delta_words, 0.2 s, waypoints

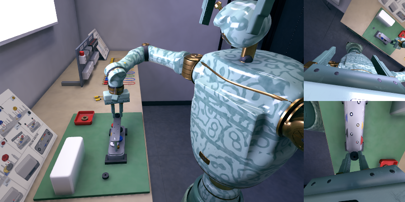R -145 498 762, -1 100 0, -94 -1 -34, 23. L 141 36 383, -15 99 -8, -44 0 90, 110. Base. Camera 631, 2 48 88, 100 -4 0

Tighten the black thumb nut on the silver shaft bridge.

R up 1 cw 26 close 10 L right 0 B500500500
